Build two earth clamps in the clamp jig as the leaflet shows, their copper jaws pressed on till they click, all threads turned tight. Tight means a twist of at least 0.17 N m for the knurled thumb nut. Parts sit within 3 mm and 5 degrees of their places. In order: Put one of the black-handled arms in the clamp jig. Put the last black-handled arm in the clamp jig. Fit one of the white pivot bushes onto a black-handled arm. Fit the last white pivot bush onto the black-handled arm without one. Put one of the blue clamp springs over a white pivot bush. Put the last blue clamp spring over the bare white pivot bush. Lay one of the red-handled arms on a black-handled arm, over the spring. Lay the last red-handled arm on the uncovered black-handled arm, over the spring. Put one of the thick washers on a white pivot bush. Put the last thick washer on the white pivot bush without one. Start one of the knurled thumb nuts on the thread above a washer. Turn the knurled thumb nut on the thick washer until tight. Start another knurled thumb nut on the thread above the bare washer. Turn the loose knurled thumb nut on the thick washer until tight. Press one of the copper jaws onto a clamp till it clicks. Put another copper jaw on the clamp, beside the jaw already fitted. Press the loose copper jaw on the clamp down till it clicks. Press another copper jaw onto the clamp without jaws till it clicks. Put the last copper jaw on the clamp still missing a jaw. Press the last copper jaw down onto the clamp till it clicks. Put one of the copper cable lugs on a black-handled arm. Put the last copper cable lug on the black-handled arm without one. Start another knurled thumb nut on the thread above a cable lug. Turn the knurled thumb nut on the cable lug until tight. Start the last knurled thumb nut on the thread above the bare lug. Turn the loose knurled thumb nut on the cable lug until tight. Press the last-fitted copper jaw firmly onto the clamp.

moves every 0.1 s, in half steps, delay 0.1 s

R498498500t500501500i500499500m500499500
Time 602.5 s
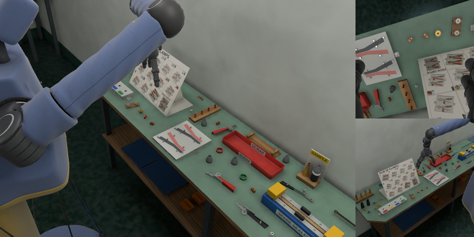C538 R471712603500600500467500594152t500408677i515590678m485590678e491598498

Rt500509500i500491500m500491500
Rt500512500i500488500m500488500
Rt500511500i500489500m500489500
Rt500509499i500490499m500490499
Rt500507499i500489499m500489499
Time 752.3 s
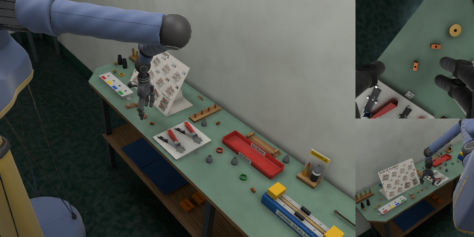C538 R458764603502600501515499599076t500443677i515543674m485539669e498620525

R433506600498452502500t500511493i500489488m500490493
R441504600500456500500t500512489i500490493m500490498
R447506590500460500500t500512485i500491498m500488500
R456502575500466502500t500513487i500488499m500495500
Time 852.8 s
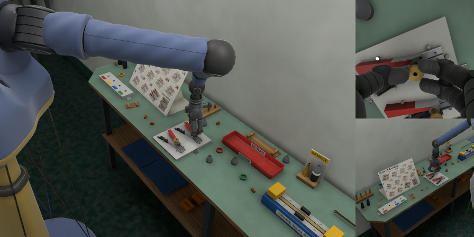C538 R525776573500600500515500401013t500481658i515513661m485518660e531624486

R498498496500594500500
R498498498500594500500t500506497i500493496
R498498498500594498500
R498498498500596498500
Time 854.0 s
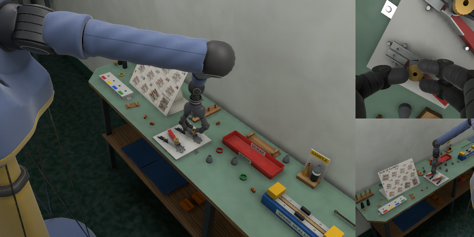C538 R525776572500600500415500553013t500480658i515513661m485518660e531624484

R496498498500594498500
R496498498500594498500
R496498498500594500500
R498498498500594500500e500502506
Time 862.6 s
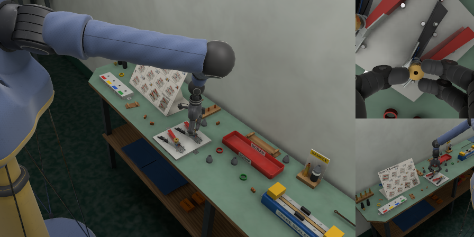C538 R525776572500600499535500594013t500481658i515518661m485516660e531625485

R496498500500594500500
R496498500500590498500
R496498500500576498500
R496498500502556500500t500503498i500496498m500497498
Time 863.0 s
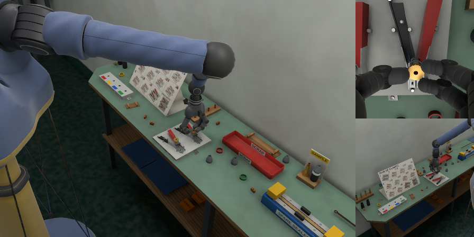C538 R525776572500600499591500542013t500481658i515518661m485516660e531626485

R496498498502530500500t500501500i500499500m500499500
Rt500499500i500501500m500501500
Rt500497500i500503500m500503500
R498498500500492500500
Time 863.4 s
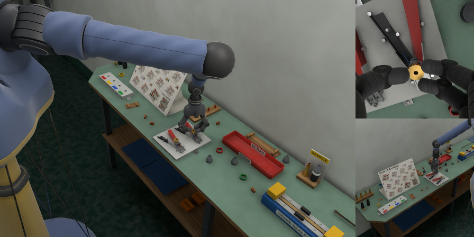C538 R525776572500600500597500523014t500481658i515518661m485516660e531625484

R498496500500472500500t500498500
R498496498500450500500m500502500
R498496498500428500500
R500496498500412500500e500500508
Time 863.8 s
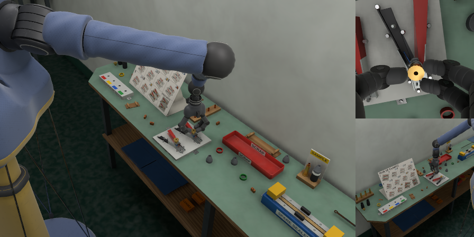C538 R525776572500600500587500550019t500478658i515521661m485519660e531625484

R500496498500408500500
R500496500500406500500i500499499
R498498498500406500500
R498498498500406500500t500500501
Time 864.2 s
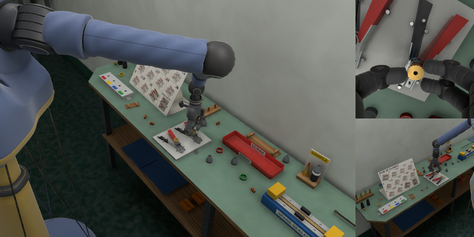C538 R525776572500600500533500594019t500478658i515520660m485520660e531625485

R500496498500406498500
R500496500500406498500
R498496500500406500500
R498496500500406500500
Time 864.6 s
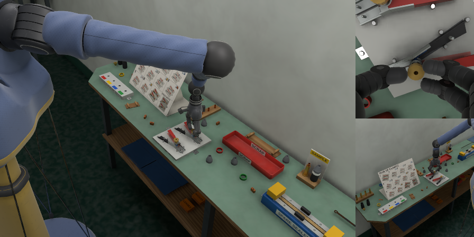C538 R526776572500600500462500593019t500478659i515520660m485520660e531625485

R498496500500406500500
R498498500500406500500
R498498500500406500500e502496510
R498496500500406500500
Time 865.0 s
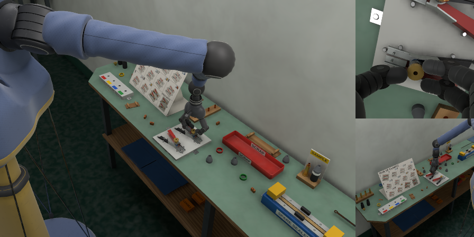C538 R526777572500600500411500546019t500478659i515520660m485520660e531625485

R498492500500392500500
R498494498500392500500
R496498496500402498500
R496498500500406498500
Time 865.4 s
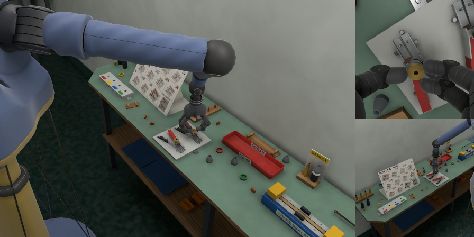C538 R526776573500600500402500481019t500478659i515520660m485520660e531624485

R498496500500406500500
R498496500500406500500
R496498498500406500500
R496498498500406500500
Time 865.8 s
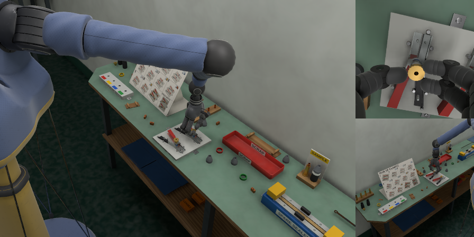C538 R526776573500600501447500415019t500478659i515520660m485520660e531624485

R496496498500406500500
R496496498500406500500
R496496498500406500500
R498496498500406500500
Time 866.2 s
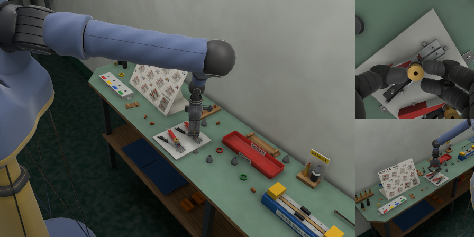C538 R525776573499600500507500400019t500478659i515520660m485520660e531624485

R496496500500406500500
R496496500500406500500
R498496498500406500500e500500508
R498496498500410500500t500505500i500495500m500495500
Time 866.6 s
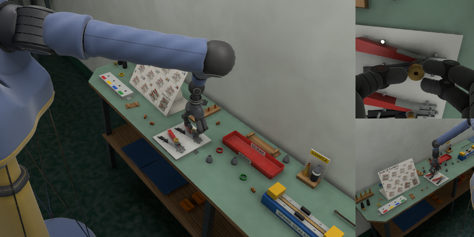C538 R525776573499600500578500437019t500478659i515520660m485520660e531624486

R496498498500426500500
R496498498500446500500t500505499m500495500
R498496498502474500500t500500499i500499500m500499500
R498498498502492500500t500502498i500498498m500498498
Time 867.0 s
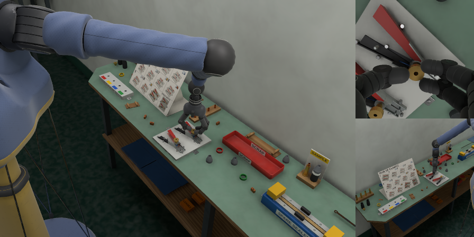C538 R525776573499600499598500482014t500481659i515517661m485517661e531624486

Rt500504497i500496497m500496497
Rt500505497i500495497m500495497
Ri500495498
Rt500503499i500496499m500497499
R498496500500508500500
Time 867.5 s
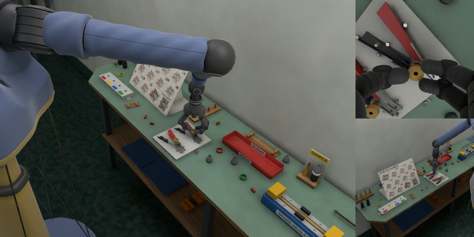C538 R525776573499600500599501484014t500481658i515517660m485517660e531624486

R498496500500528500500
R498498500500552500500i500497498m500497498
R498498500500574498500
R498498500500588498500t500504498i500496498m500496498
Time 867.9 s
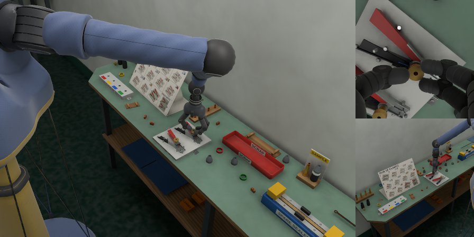C538 R525776573499600500593501463014t500481658i515517660m485517660e531624486

R500498498500594500500i500495497m500495498
R500498500500596500500t500505498
R500498500500596500500
R500498498500594500500e500500506
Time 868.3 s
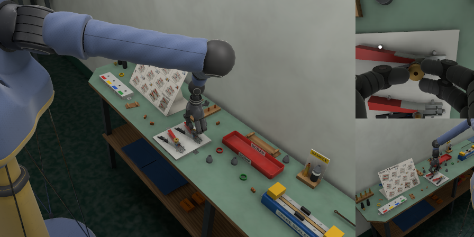C538 R525776573500600500538500408014t500481658i515517660m485517660e531624486

R500498498500594500500m500495497
R500498498500594498500
R500498498500594498500
R500498498500596500500
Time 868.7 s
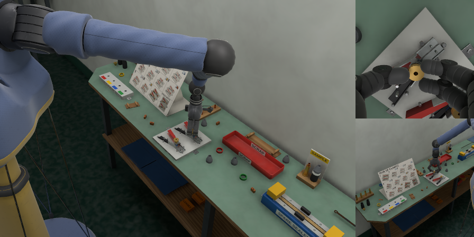C538 R526776573500600500467500405014t500481658i515517660m485517660e531624486

R500498498500596500500
R500498496500594500500
R498498496500594500500
R498498498500594498500
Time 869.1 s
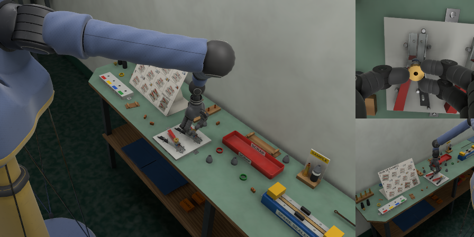C538 R526776573500600500417500444014t500481658i515517660m485517660e531624485

R498498496500596498500
R498498496502596500500
R498498496502594500500
R498498496500594500500e500502508
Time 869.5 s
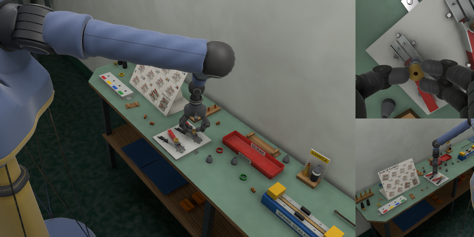C538 R526776572500600501403500522014t500481658i515517660m485517660e531625484

R496498498500594500500
R496498498500594500500
R496498496500596500500
R496498496500596500500
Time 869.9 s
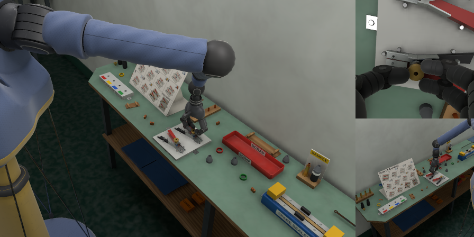C538 R526776572500600500442500582014t500481658i515517660m485517660e531625485

R496498498500594500500
R496498498502594500500
R496498498502594500500
R496498498500594500500
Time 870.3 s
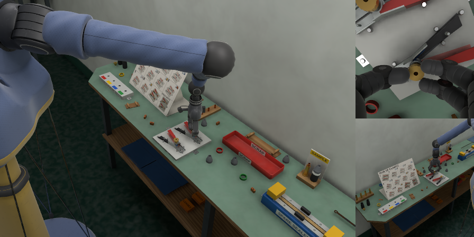C538 R525776572500600500512500599014t500481658i515517660m485517660e531625484

R496498500500594500500
R496498500500596500500e500502508
R496498500500594500500
R496498500500588498500
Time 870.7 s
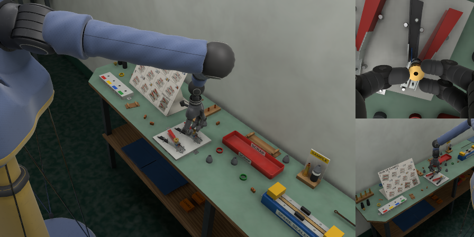C538 R525777572499600499575501566014t500481658i515517660m485517660e531625485

R498498500500572498500
R498498500502550500500t500502499i500496498m500497498
R498498500502524500500t500501500i500499500m500499500
Rt500499500i500501500m500501500
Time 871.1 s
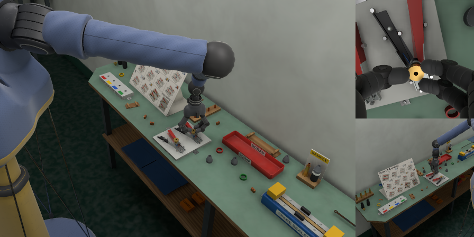C538 R525777572499600500597501524014t500481658i515517660m485517660e531625485

Rt500498500i500503500m500503500
R498498500500490500500
R498496498500468500500t500498500i500502500m500502500
R498496498500444500500
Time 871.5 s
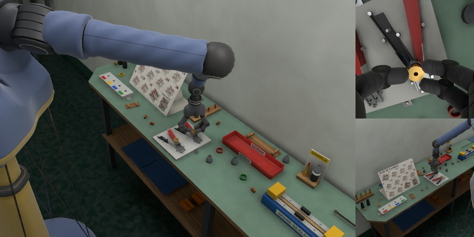C538 R525777572499600500595501530018t500479658i515520660m485520660e531625485

R498496498500424500500
R498496498500412500500
R500496496500406498500
R500496498500406500500
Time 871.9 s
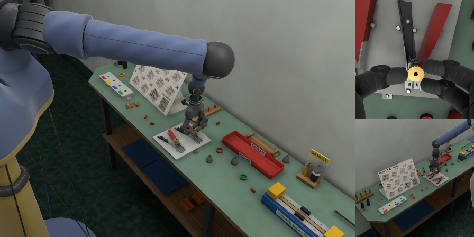C538 R525777572500600500562500579019t500479658i515520660m485520660e531625485

R498496498500406500500
R498496500500406500500
R500498498500406500500t500500501
R500498500500406500500
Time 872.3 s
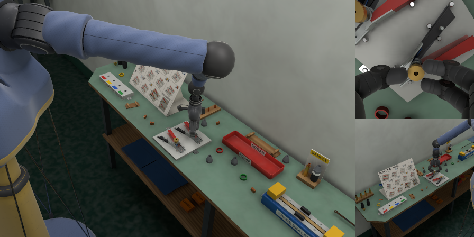C538 R525777572500600500494500600019t500479658i515520660m485520660e531625485

R500496500500406500500e502496508
R498496500500406500500
R498494500500392500500
R498494498500396500500
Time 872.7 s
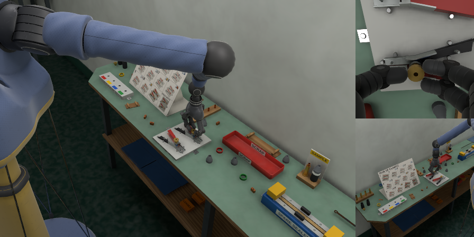C538 R526777572500600500431500572019t500478659i515520660m485520660e531624485

R498498498500404500500
R498498498500406498500
R498496500500406498500
R498496500500406500500
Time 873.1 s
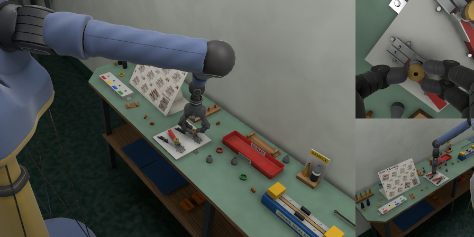C538 R526777572500600500400500505019t500479659i515520660m485520660e531624485

R496496500500404500500
R496496500500406500500
R498496500500406500500
R498498500500406500500
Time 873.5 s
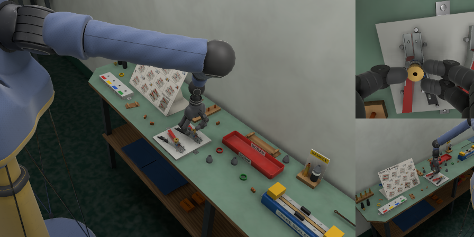C538 R526777573500600500422500437019t500478659i515520660m485520660e531624485

R496498500500406500500
R496496498500406500500
R496496498500406500500e500498508
R496496498500406500500
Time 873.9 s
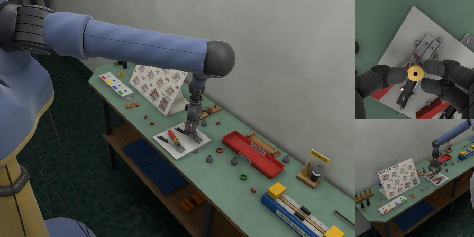C538 R525777573499600500484500401019t500478659i515520660m485520660e531624486

R498496498500406500500
R498498498500404500500
R498496498500406500500
R496496498500406500500
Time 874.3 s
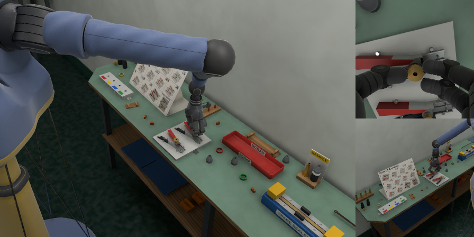C538 R525777573499600500546500411019t500478659i515520660m485520660e531624486

R496496498500406500500
R496496498500414500500i500495500m500495500
R498496498500430500500
R498498498502452500500i500495500m500495500
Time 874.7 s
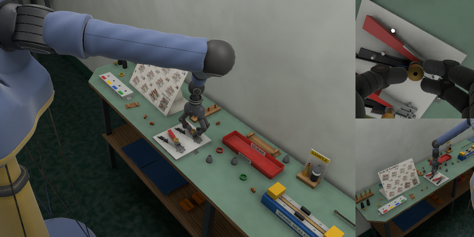C538 R525777573500600499595500468017t500478659i515518660m485518660e531624486

R498498498502478500500i500495500m500499500
R498496498500494500500t500502498i500499499m500499499
Rt500505498i500498499m500498499
Ri500498498
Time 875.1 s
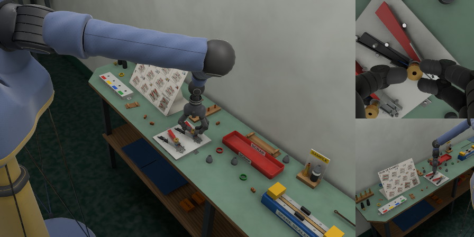C538 R525777573499600500599500483014t500479659i515516661m485515660e531624486

Ri500497498
hold
Rt500502499i500497498
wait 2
R498498498500498500500
R498498498500508500500
R498498498500532500500
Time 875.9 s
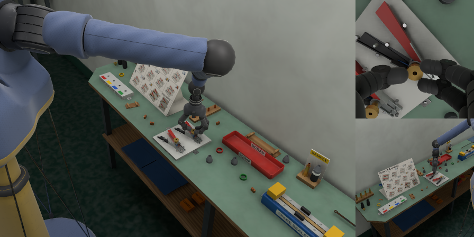C538 R525777573499600500599501484014t500479658i515516660m485515660e531624486

R498498498500558498500
R498498500500578498500
R498496500500590500500
R498496500502596500500e500500504
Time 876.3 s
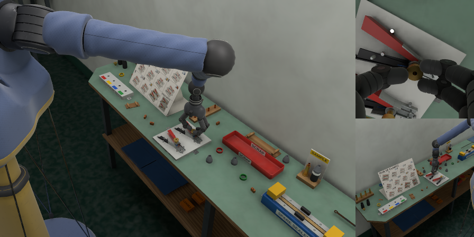C538 R525777573500600499579500439014t500480658i515516660m485515660e531625486

R500498500502596500500
R500496498500594500500
R500496498500592500500
R500498498500592498500
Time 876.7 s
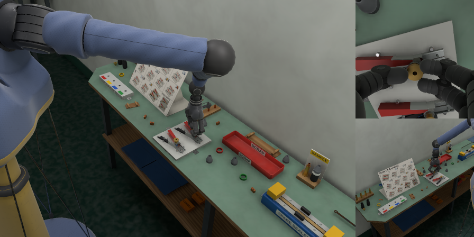C538 R525777573499600500518500402014t500479658i515516660m485515660e531624486

R498496498500592498500
R498498498500590500500t500503500i500496498m500497499
R500498498500590500500
R500496498500592500500
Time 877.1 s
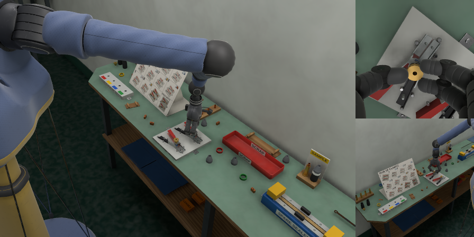C538 R526777573500600500450500413014t500480658i515516660m485515660e531624485

R498498496500592500500t500504499i500495497m500496498
R498498496500590498500e500502506
R500498496500590498500
R498498496500592500500t500505498i500494496m500494497
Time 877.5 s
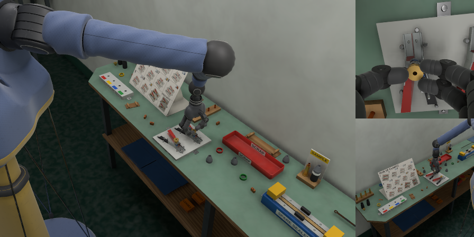C538 R526777573500600500409500458014t500480659i515516661m485516660e531624485

R498500496500592500500
R498500496500592500500
R498500494500592500500t500506498i500493496m500493497
R498502494500592500500
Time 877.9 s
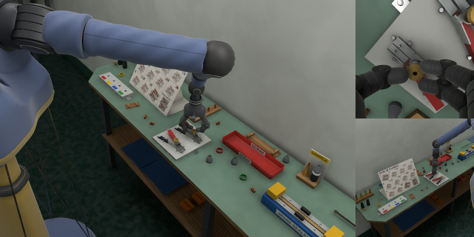C538 R526777572501600500407500536013t500480659i515516660m485516660e531625485

R496502494500590500500t500507497i500492495m500492496
R496502496500590500500
R496502496500592500500e500504508
R496502496500594500500t500508497i500491495m500490496
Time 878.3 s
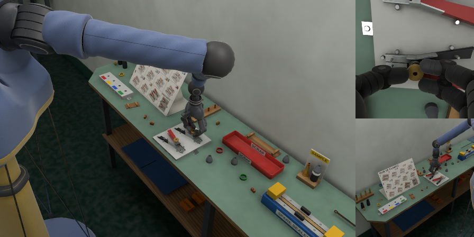C538 R525777572501600500444500583013t500480658i515516660m485516660e531625485

R496502498500592500500
R496502498500592500500t500509496i500491494m500488494
R498502498502592500500
R500502498502592500500t500509496i500494495m500485492
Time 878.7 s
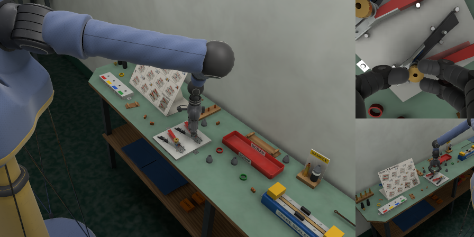C538 R525777572501600499519501598012t500481657i515512659m485519661e531625485

R502500498500592500500
R500500496500582500500t500510496i500498499m500483491
R500500496502564500500t500510496i500499501m500482491
R502500496500538500500t500511496m500480490
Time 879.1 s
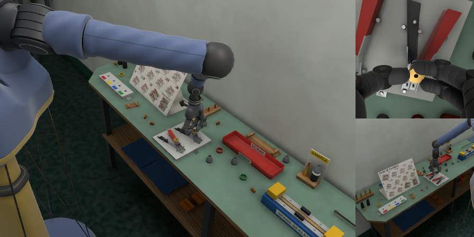C538 R524777573500600500574500568009t500482657i515507656m485520661e531626485

R502500496500514502500
Rt500512495m500479488
R502502496500502500500
Rt500512494m500478487
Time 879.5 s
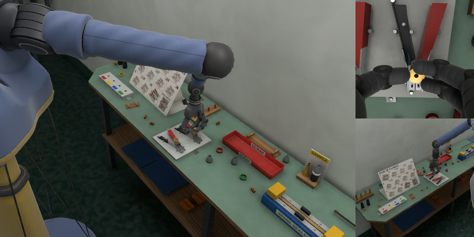C538 R524777573500600500581501559009t500482658i515506656m485520662e531626485

hold
Rt500513494m500477486
hold
R502500494t500514493i500500501m500476485
R502496494
Rt500507496m500487493
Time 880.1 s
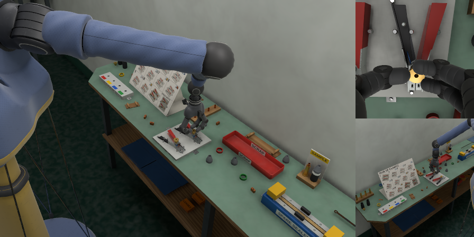C538 R524777573500600500581501559009t500482658i515506657m485520662e531626485

R502496496t500500499i500500499m500499500
Rt500498500i500502500m500501500
Rt500497500i500503500m500503500
Rt500496500i500505500m500505500
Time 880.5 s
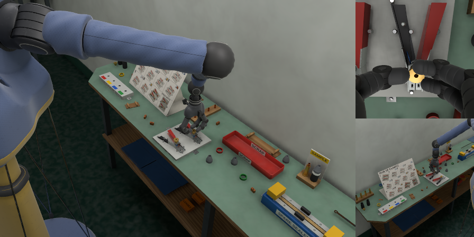C538 R525777573500600499581501558011t500481658i515506656m485521662e531626485

Rt500492500i500516502m500508499
Rt500494501i500521504
Ri500523505m500502499
Ri500515503m500499499
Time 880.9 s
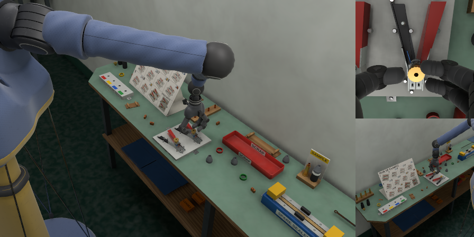C538 R525777572500600499581501558030t500474658i515524659m485528661e531626485

Ri500503501m500498499
Ri500497500
Ri500495500
Ri500497500
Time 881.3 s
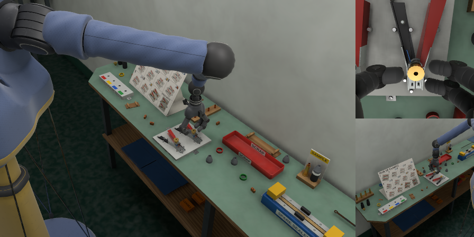C538 R525777572500600499581501558031t500473659i515527660m485526660e531626485

hold
hold
R498486498
R498474498
R496454498500498500500
